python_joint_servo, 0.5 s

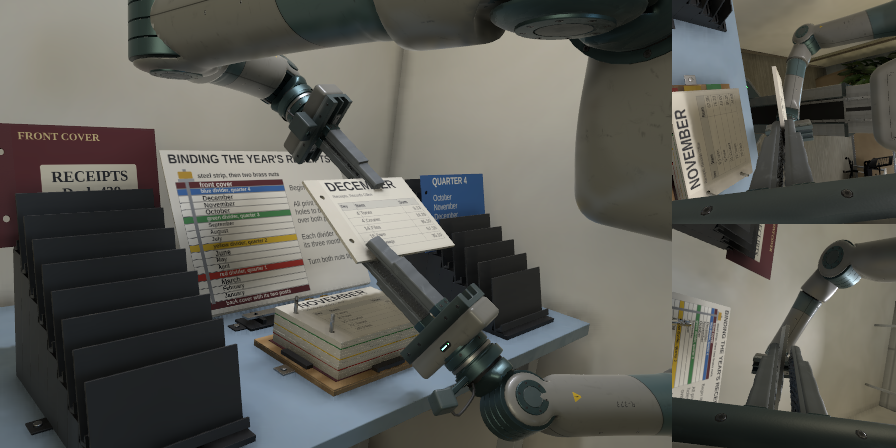R joints -2 11 -67 102 -133 -52 22, 394 107 188, 75 35 56, -57 -8 82, 14. L joints 82 20 -91 73 -42 100 -21, 510 29 259, -78 -29 -56, -56 -8 82, 4. Torso joints 744. Base. Camera -177 580 383, 80 -57 -21, -56 -82 10
right.servo_j([-0.037, 0.197, -1.166, 1.780, -2.314, -0.903, 0.376])
right.gripper.move(0.014)
left.servo_j([1.438, 0.341, -1.590, 1.266, -0.737, 1.747, -0.365])
left.gripper.move(0.004)
torso.move(0.744)
base.move(0.000, 0.000, 0.000)

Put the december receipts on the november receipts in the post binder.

right.servo_j([-0.038, 0.196, -1.166, 1.781, -2.313, -0.901, 0.374])
right.gripper.move(0.000)
left.servo_j([1.438, 0.340, -1.590, 1.263, -0.736, 1.749, -0.365])
left.gripper.move(0.000)
